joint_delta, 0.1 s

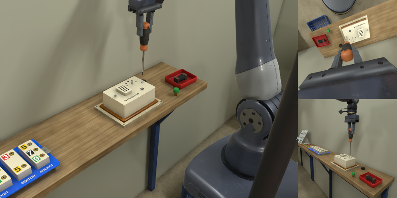R joints -1 28 66 1 85 -4, 541 7 285, 1 1 -100, -9 100 1, 31. Torso joints 525. Base. Camera -242 671 720, 61 -55 -57, -64 -76 4

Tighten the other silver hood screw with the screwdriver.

R482496492502513339491 B500500500
